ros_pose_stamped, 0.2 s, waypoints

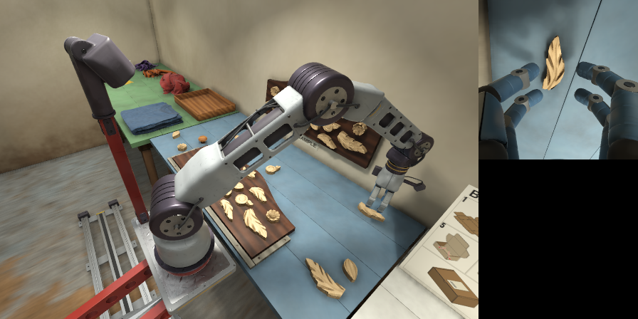R 924 -246 75, -1 1 -100, -96 -27 0, 42, tips 19 -29 146, 18 29 147, -18 29 146, -18 -29 146. Base. Camera 203 -401 669, 47 64 -60, 81 -58 1
pose: {position: {x: 0.9244, y: -0.2460, z: 0.0754}, orientation: {x: -0.796, y: 0.606, z: 0.005, w: 0.002}}
gripper: {position: 0.0419}
thumb: {thumb_x: 0.0187, thumb_y: -0.0290, thumb_z: 0.1464}
index: {index_x: 0.0184, index_y: 0.0289, index_z: 0.1465}
middle: {middle_x: -0.0184, middle_y: 0.0287, middle_z: 0.1463}
ring: {ring_x: -0.0184, ring_y: -0.0286, ring_z: 0.1462}
base: {forward: 0.0000, left: 0.0000, turn_left: 0.000}

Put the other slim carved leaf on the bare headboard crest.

pose: {position: {x: 0.9243, y: -0.2457, z: 0.0756}, orientation: {x: -0.796, y: 0.606, z: 0.004, w: 0.001}}
gripper: {position: 0.0418}
thumb: {thumb_x: 0.0187, thumb_y: -0.0291, thumb_z: 0.1464}
index: {index_x: 0.0184, index_y: 0.0286, index_z: 0.1464}
middle: {middle_x: -0.0184, middle_y: 0.0290, middle_z: 0.1464}
ring: {ring_x: -0.0184, ring_y: -0.0288, ring_z: 0.1462}
base: {forward: 0.0000, left: 0.0012, turn_left: 0.000}
